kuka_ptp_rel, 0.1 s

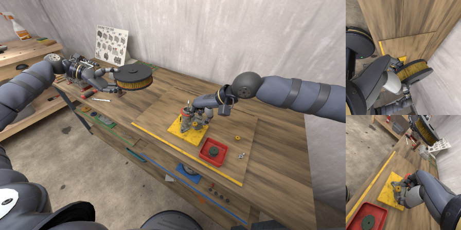R joints 99 34 -98 107 94 -48 5, 491 -1 152, 0 0 -100, 37 93 0, 20, tips 15 22 124, 15 71 126, 6 43 74, -10 40 66, -21 39 60. L joints 61 73 -52 77 138 -77 107, 565 367 255, 33 -93 16, -6 15 99, 42, tips 15 -19 124, 21 -76 126, 4 -76 125, -13 -75 121, -28 -72 109. Torso joints 647. Base. Camera 129 21 540, 67 17 -72, 24 -97 0

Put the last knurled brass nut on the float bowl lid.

R: PTP_REL {A1 0.10, A2 3.18, A3 0.02, A4 0.61, A5 0.44, A6 -0.55, A7 -1.29}
L: PTP_REL {A1 -0.05, A2 0.01, A3 0.01, A4 -0.12, A5 0.07, A6 -0.07, A7 -0.12}
L: GRIP(27.1)
